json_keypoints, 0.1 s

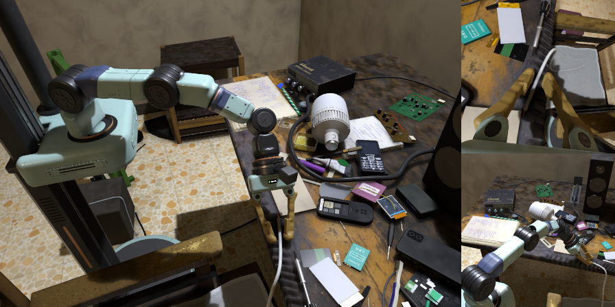R 424 -326 18, -4 -68 -73, -100 7 -1, 16. Camera 299 -691 548, 10 76 -64, 98 -19 -8
{"arm": {"points": [428.2, -243.8, 105.0, 441.8, -327.1, 17.9, 405.6, -324.7, 17.4]}}

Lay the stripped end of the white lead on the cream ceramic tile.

{"arm": {"points": [428.3, -244.1, 103.3, 437.0, -326.8, 15.8, 410.6, -325.1, 15.5]}}
